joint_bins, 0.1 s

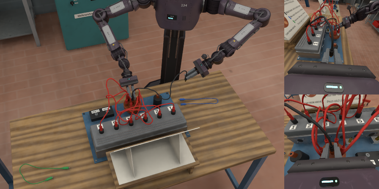R joints 49 67 -76 102 -11 -16 -104, 599 -230 143, 74 34 -58, 42 -91 0, 14. L joints 100 69 -125 120 -7 11 -107, 485 94 246, 38 -79 -48, -90 -43 -1, 14. Torso joints 800. Base. Camera 1816 -38 1590, -65 -7 -76, -12 99 1

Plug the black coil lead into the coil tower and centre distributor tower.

129 129 129 129 127 128 129 1 128 128 128 128 128 128 128 0 128 128 128 128
